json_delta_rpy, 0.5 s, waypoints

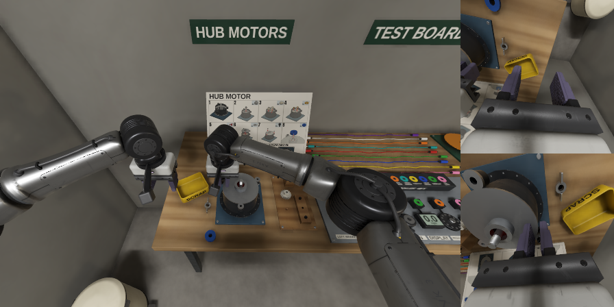R 597 22 113, 0 0 -100, 1 100 0, 13. L 537 190 184, 0 0 -100, 1 100 0, 54. Base. Head 0 46. Camera 240 0 611, 70 0 -72, 0 -100 0

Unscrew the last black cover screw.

{"right": {"position": {"x": 34.6, "y": -4.1, "z": 0.7}, "rotation": {"roll": -0.1, "pitch": 0.2, "yaw": 0.0}}, "left": {"position": {"x": 0.4, "y": -0.1, "z": 0.3}, "rotation": {"roll": 0.1, "pitch": 0.0, "yaw": 0.0}}, "base": {"forward": 0.0, "left": -0.2, "turn_left": 0.0}}
